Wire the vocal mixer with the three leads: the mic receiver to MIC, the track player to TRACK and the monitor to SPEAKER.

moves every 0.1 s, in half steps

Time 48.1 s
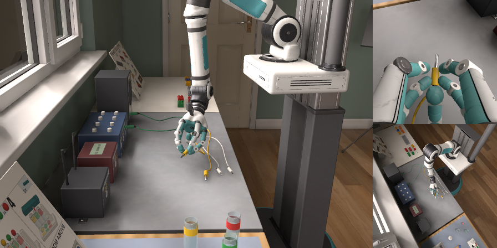C521 R503639559475564428462562568024t500474647i523492647m509509645r512483593l488495645e517496604

R463494562500550500500
R460496561500550500500
R457498561501550502500
R454500561501550502500
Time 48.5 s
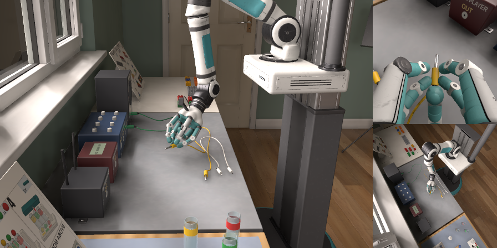C521 R493638572451564442489562577024t500474647i523492647m509509645r512483593l488495645e517496608

R453502562500548500500
R448504563500548500500
R444506561502550499500
R440508557502550499500
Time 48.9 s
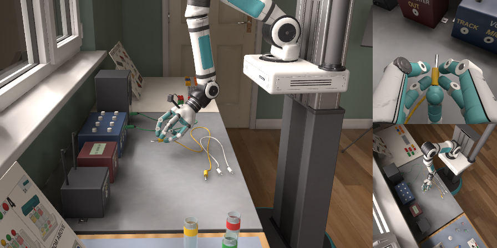C521 R482639586434565463518562576024t500474647i523492647m509509645r512483593l488495645e516497609

R436508555500548500500
R434512549500544500500
R432514543500540500500
R436518529501526502500
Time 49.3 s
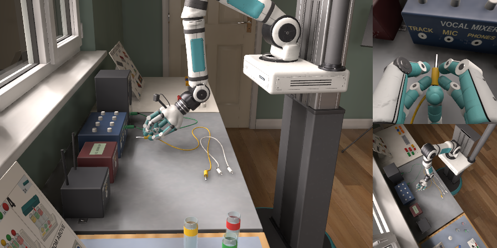C521 R469641596426565483539562568024t500474647i523492647m509509645r512483593l488495645e515499607

R443516516501512502500
R467508507
R490502503502502499500
hold
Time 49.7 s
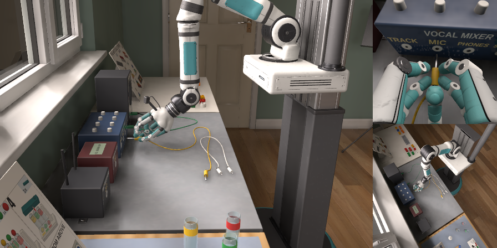C521 R459644600425565490545562564024t500474647i523492647m509509645r512483593l488495645e513502607

hold
R497498500
R490496500500500497500
R487496500
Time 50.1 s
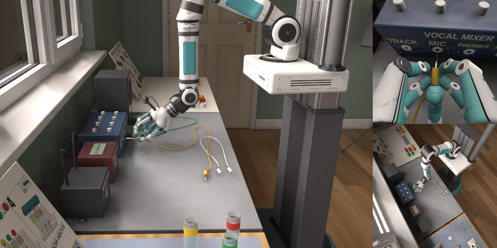C521 R458644600425566491546561565024t500474647i523492647m509509645r512483593l488495645e514501607

R487498500
R490500500
R488498502
R488496502
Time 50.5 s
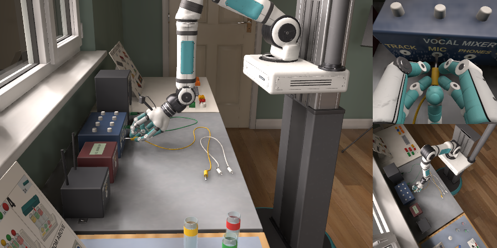C521 R455644600426566491546561565024t500474647i523492647m509509645r512483593l488495645e514501607

R487498500
R486498501
R486496501
R486494501
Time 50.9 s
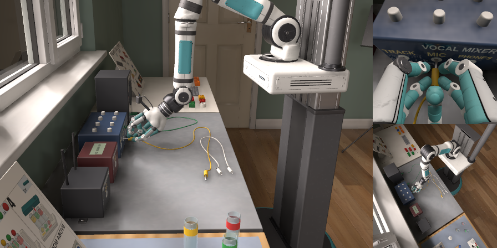C521 R453644600426567491547560565024t500474647i523492647m508510645r512483593l487496645e514501608

R484494500
hold
hold
R500498500
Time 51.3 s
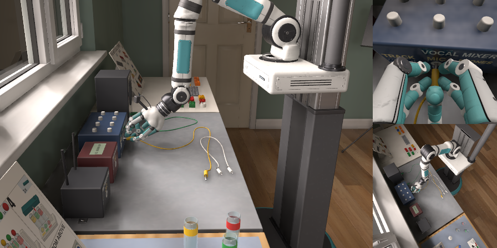C521 R451644599426567491547560565024t500474647i523492647m507510645r512483593l487497645e514501608

R503498500
R504498502
hold
hold
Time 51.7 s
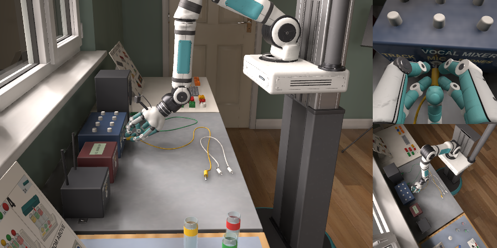C521 R452644599426566491546561565024t500474647i523492647m508510645r512483593l488496645e514501608

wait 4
Rm504506500l493498500
Rm505507500
Rl492498500
Rl495498501
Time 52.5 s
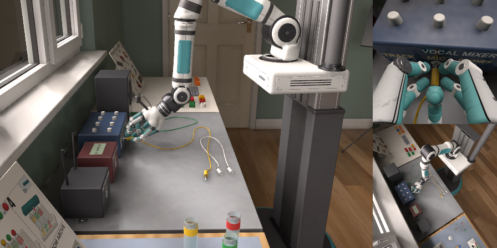C521 R452644599426566491546561565028t500474647i523492647m512515644r512483593l482494645e514501608

Rm499499501l501500501
Rm498497501l504501501
Rm497497501l504501501
Rm498498501l503501501
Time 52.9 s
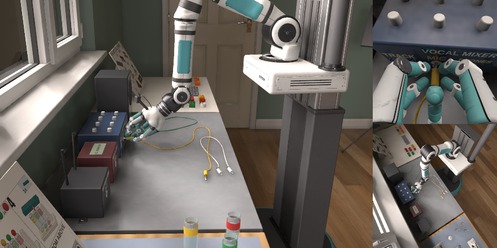C521 R452644599426566491546561565027t500474647i523492647m511514646r512483593l483495646e514501608

hold
hold
R510498502500504500500
R517500502500508500500
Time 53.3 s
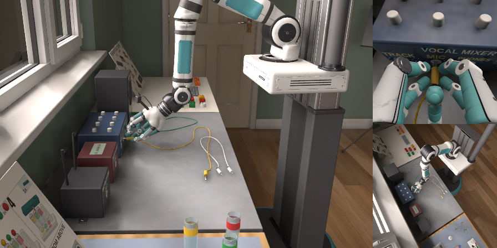C521 R453644600426566492548561564027t500474647i523492647m510513647r512483593l484495647e514501607

R517500502500510500500
R515502503500510500500
R510502502
hold
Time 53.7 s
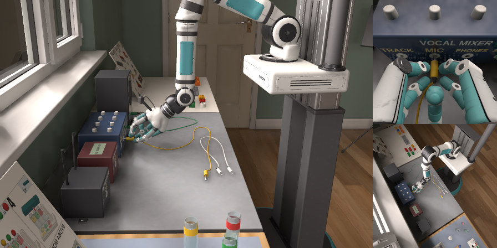C521 R455644600425566496551561561026t500474647i523492647m510513647r512483593l484495647e514502605

R501498502
hold
Rm495494499l508503499
Rm495493499
Rm495493499l509503498
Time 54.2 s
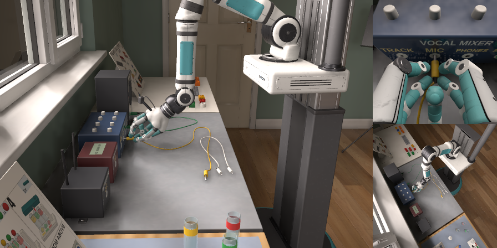C521 R455644600425567496551560561024t500474647i523492647m507510646r512483593l488496647e514502605

Rm495493497l508503497
Rm493491495
Rm492490494
Rm491490493l510504494
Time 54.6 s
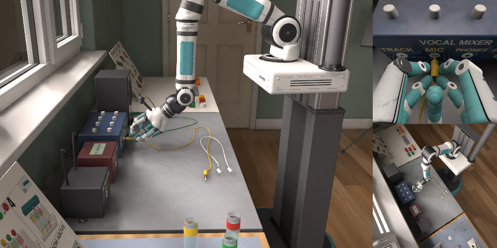C521 R455644600425567497551560561021t500474647i523492647m506507647r512483593l490496647e514502605

Rm490489491l515506491
Rm489488489l516507490
Rm488488489
Rl515508489
Rm487489489l515509489
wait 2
R497498500
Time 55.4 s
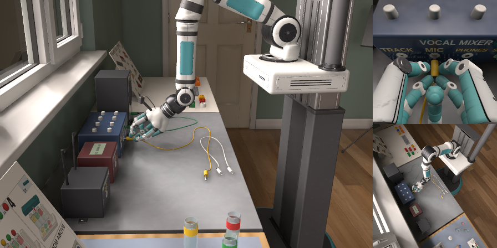C521 R455644600425567497551560561021t500474647i523492647m506507646r512483593l491496646e514502605

R494498499
R493498501
R488498502
R486498501
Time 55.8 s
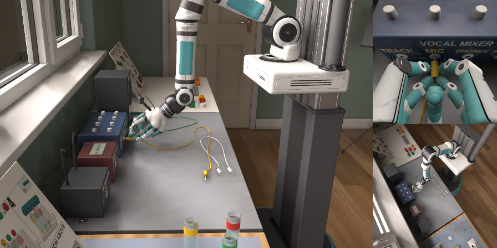C521 R455645600426567497551560561022t500474647i523492647m504508646r512483593l490498647e514502605

R483496501m497493497l508501496
R480496501m497489495l513501494
R476496499m497485493l515499493
R472496500m498483491l517497492
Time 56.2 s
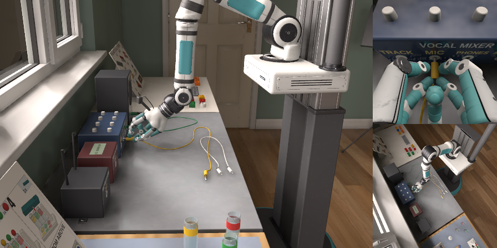C521 R454644600426568497552560561022t500474647i523492647m504509647r512483593l489499647e514501605

R469498500m499481490l518496490
Rm497481489l518498489
hold
R493494501m492497497l506507496
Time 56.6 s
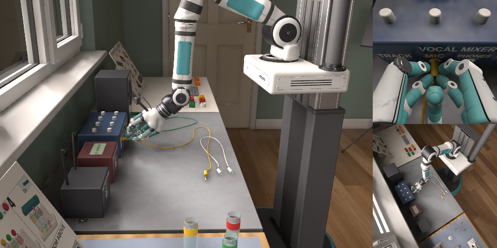C521 R452645600426568497552559561021t500474647i523492647m507505646r512483593l493494646e514502605

R503494500m488496495l508511495
R504496502m485495493l509513493
Rm485493492l511513492
Rm485491490l513512490
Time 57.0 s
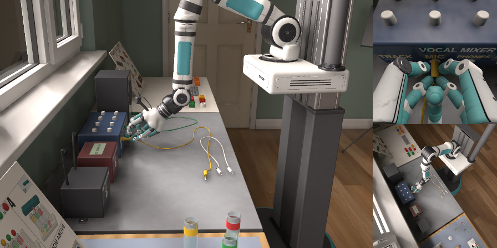C521 R452645599425566497551560561022t500474647i523492647m505508647r512483593l490498647e514502605

Rm486489489l514511489
Rm503504500l495498500
Rm505506501l492497501
Rm505507501
Rm504506501l494499501
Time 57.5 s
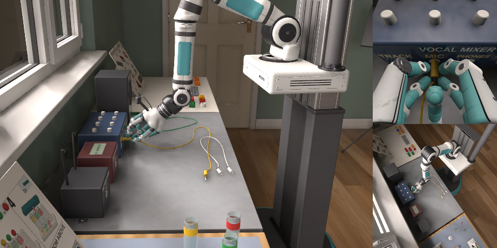C521 R452645600425567497551560561025t500474647i523492647m508513647r512483593l485496648e514502605

Rm502501500l499500500
Rm500499499l501500499
Rm500498499l502500499
hold
hold
Rm500499500
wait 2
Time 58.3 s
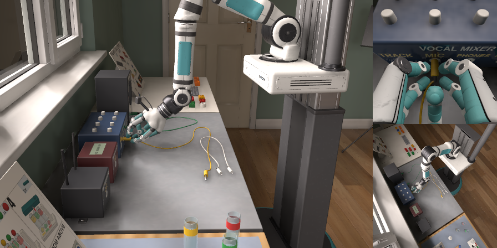C521 R452645600425567496551560561026t500474647i523492647m509513647r512483593l484495647e514502605

R527484496500496500500
R557470487498488501500
R575468478498474501500
R577474471501460502500
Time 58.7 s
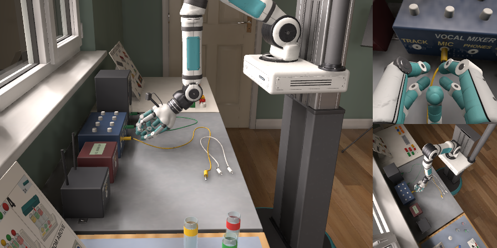C521 R464639595426566486542561567026t500474647i523492647m509513647r512483593l484495647e517497605

R576482466501450502500
R576488463498448501500
R575490462497448500500
R573492463497446500500
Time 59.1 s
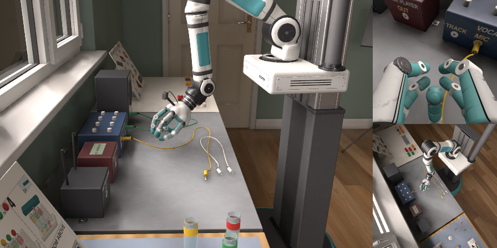C521 R480637586436566460514561578026t500474647i523492647m509513647r512483593l484495647e518494610

R570494463498446501500
R569498461498446501500
R568500460497446500500
R566500461499444498500
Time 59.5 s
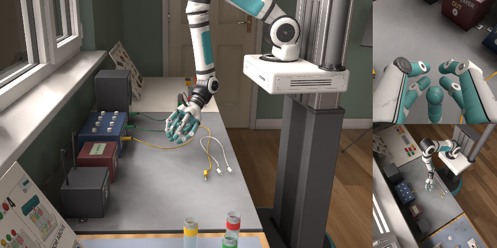C521 R494636578452565441487561578026t500474647i523492647m509513647r512483593l484495647e517494615

R562502462500444500500
R561504461498444501500
R561506461497444500500
R556508462499446498500
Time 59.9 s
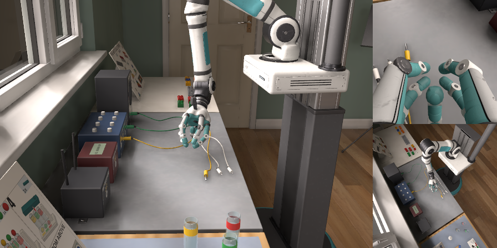C521 R509637568483564425454562564026t500474647i523492647m509513647r512483593l484495647e517495615

R550510467499448498500
R543512470500452500500
R533514478500462500500
R523516484499472498500
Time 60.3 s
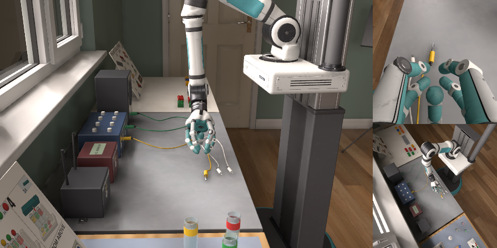C521 R518640562507565424437562547026t500474647i523492647m509513647r512483593l484495647e515497610

R514510491497484500500
hold
hold
hold
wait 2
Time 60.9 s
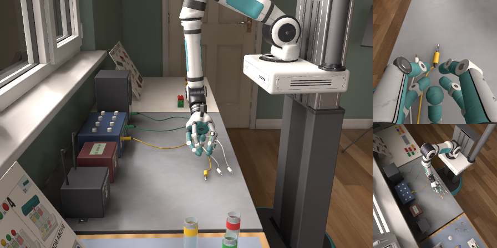C521 R519641561511564424434562543026t500474647i523492647m509513647r512483593l484495647e514499609

R498500501
hold
hold
hold
R505500478
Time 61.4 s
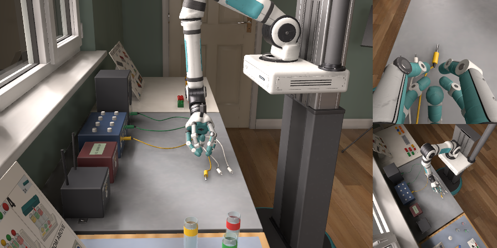C521 R519641561511564424435562543026t500474647i523492647m509513647r512483593l484495647e514500609

R510504453
R511514441503500500500
R510522446503502500500
R508532462
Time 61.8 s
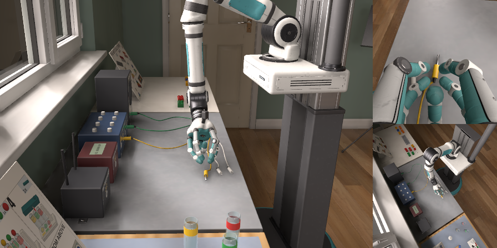C521 R520645549510565425435562544026t500474647i523492647m509513647r512483593l484495647e515502597

R505536481
R504534492
R502526499
R501512502
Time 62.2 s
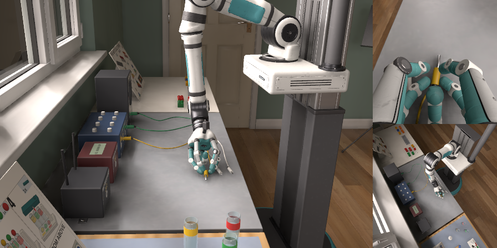C521 R521652546510565424435562544026t500474647i523492647m510512647r512483593l485494647e513510593

Rm500501500
Rm499504501l497503500
Rm498505501l496504501
Rm492496499l507507498
R501500502m489489491l514508491
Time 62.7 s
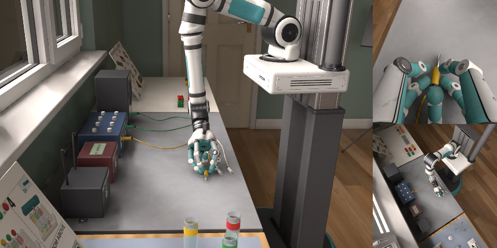C521 R521652546510565424435562544026t500474647i523492647m510512646r512483593l486494646e513510593

Rl514507491
Rm490492491l510506492
Rl509507493
R501498502m489493493
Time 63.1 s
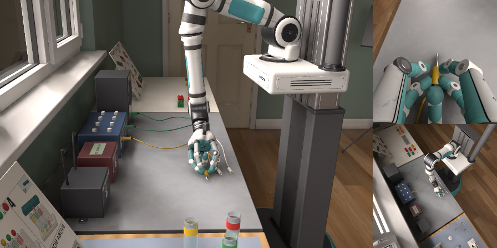C521 R521653546510565425435562544024t500474647i523492647m509509645r512483593l489495645e513510593

Rm490493494
hold
hold
hold
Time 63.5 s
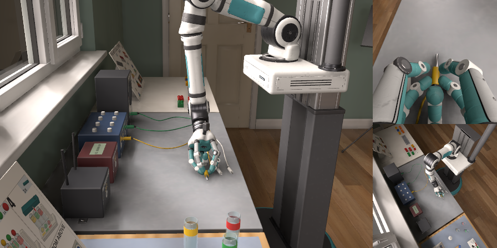C521 R521653546510565425435562544024t500474647i523492647m509509645r512483593l489495645e513510593

R501486502
R501474502
R501460502
R503454503
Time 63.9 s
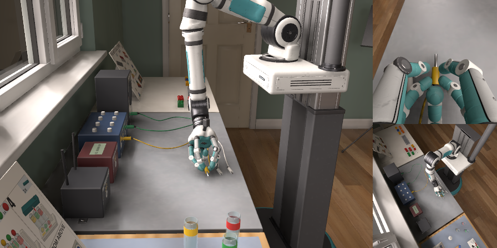C521 R521648546510565425435562544024t500474647i523492647m509510645r512483593l488496645e515505594

R501466502
hold
hold
hold
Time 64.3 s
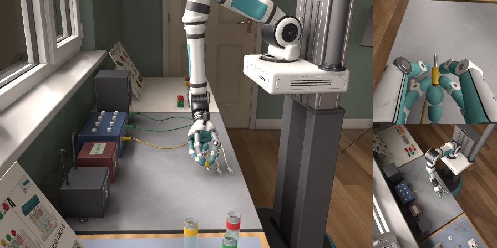C521 R521644546510565425435562544024t500474647i523492647m509510645r512483593l488496645e517501595

R499490496500514500500
R494480489500528500500
R487478477500538500500
R478480467498544501500
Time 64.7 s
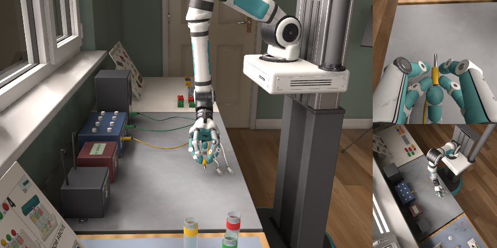C521 R519641544500565424442562553024t500474647i523492647m509510645r512483593l488496645e520498591

R471484459498546501500
R466486455500548500500
R462490451500548500500
R463492448501548502500
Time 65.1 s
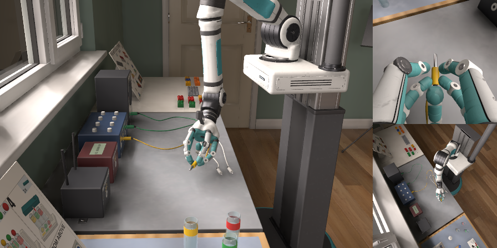C521 R512638535475565428463562569024t500474647i523492647m509510645r512483593l488497645e529496578

R458494446501548502500
R457494445500548500500
R454496444500548500500
R453498443501548502500
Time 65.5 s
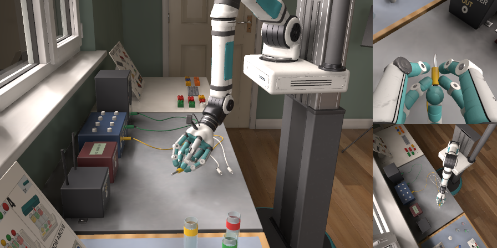C521 R500638522449565444493562578024t500474647i523492647m509510645r512483593l488497645e540495566

R450500442501548502500
R449502441500548500500
R447502442500548500500
R443504443501546502500
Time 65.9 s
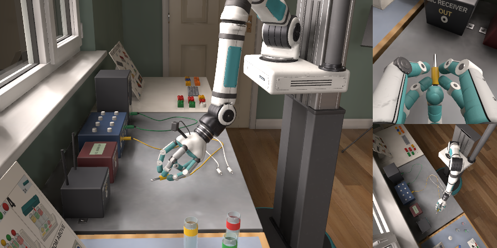C521 R488638510433565465520561576024t500474647i523492647m509510645r512483593l488497645e547500556

R442506444500544500500
R440508449500542500500
R438510453500538500500
R439514460500534500500
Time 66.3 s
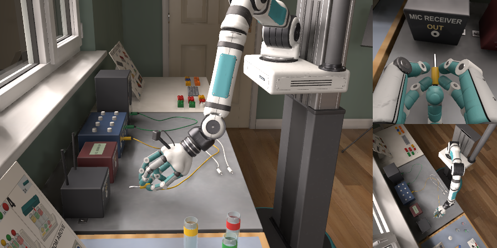C521 R477640500426566485540561568024t500474647i523492647m509510645r512483593l488497645e547510550

R442514473500522500500
R449514485500510500500
R469506494
hold
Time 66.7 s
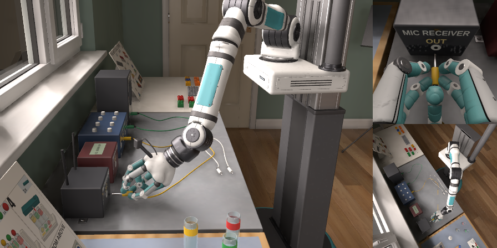C521 R464644495425566495550561562024t500474647i523492647m509510645r512483593l488497645e544520548

R501496502498500501500
hold
hold
R494498502501504502500
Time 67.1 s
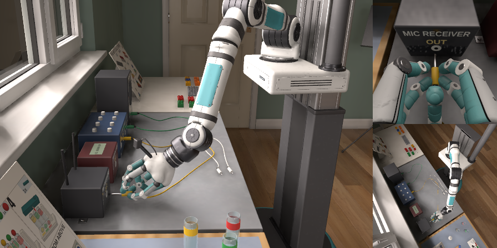C521 R464644495425566495550561562024t500474647i523492647m509510645r512483593l488497645e544520548

R488498502501508502500
R488498502500506500500
R488496502
R490498503
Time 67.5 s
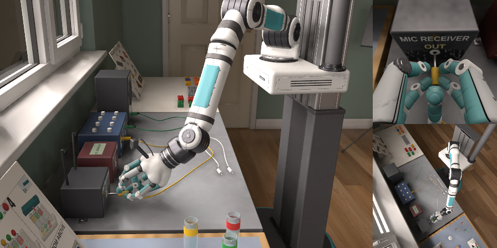C521 R462644495425566498552561560024t500474647i523492647m509510645r512483593l488497645e543522548

R488498502
R488498502
R486496501
R486496501
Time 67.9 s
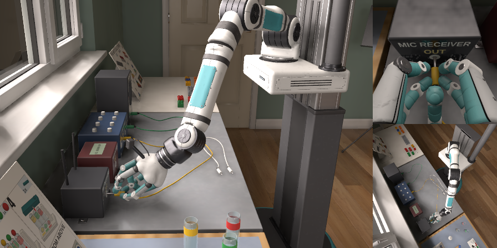C521 R459644495425566498552561560024t500474647i523492647m509510645r512483593l488497645e542523549

R487494500
R486494501
R486494501
R488496502
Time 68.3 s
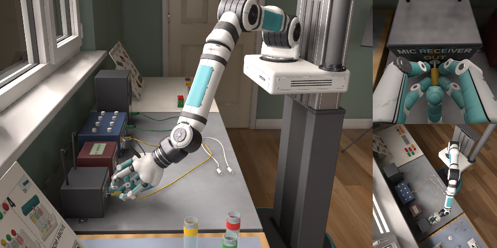C521 R456644495425566498552561560024t500474647i523492647m508511645r512483593l487498645e541524549

R496496501
R501496502
R504498502
hold
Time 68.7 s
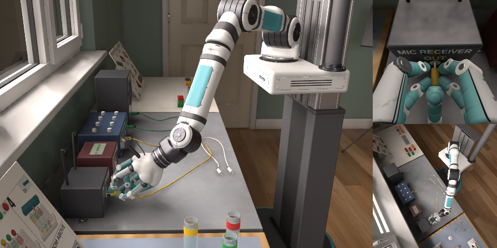C521 R456644495425566498552561560024t500474647i523492647m508510645r512483593l487498645e541524549

hold
hold
Rm505506500l493498500
hold
Rm505507500l492498500
